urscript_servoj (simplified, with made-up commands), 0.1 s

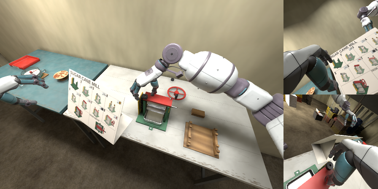R joints 78 40 -61 110 95 -75 -39, 581 -16 203, -1 3 -100, -18 98 3, 65, tips 17 14 153, 34 99 154, 9 99 154. L joints 106 107 -102 117 151 -22 -73, 538 502 263, 45 -29 -85, -72 45 -53, 71, tips 21 -12 153, 34 -104 155, 9 -104 154. Torso joints 509. Base. Head 0 48. Camera 173 2 658, 67 0 -74, 0 -100 0
right: servoj([1.3678, 0.6944, -1.0576, 1.9133, 1.6581, -1.3061, -0.6859])
right: rq_move(116)
right: set_thumb([0.017, 0.014, 0.153])
right: set_index([0.034, 0.099, 0.154])
right: set_middle([0.009, 0.099, 0.154])
left: servoj([1.8547, 1.8677, -1.7832, 2.0455, 2.6296, -0.3821, -1.2745])
left: rq_move(103)
left: set_thumb([0.021, -0.012, 0.153])
left: set_index([0.034, -0.104, 0.155])
left: set_middle([0.009, -0.104, 0.154])
set_torso([0.509])
set_base([0.000, 0.000, 0.0000])
set_head([-0.0004, 0.8349])

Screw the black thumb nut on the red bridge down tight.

right: servoj([1.3680, 0.6939, -1.0579, 1.9121, 1.6579, -1.3066, -0.6864])
right: rq_move(124)
right: set_thumb([0.023, 0.017, 0.153])
right: set_index([0.034, 0.098, 0.154])
right: set_middle([0.009, 0.098, 0.154])
left: servoj([1.8560, 1.8664, -1.7841, 2.0439, 2.6307, -0.3823, -1.2753])
left: rq_move(102)
set_base([0.000, 0.000, 0.0001])
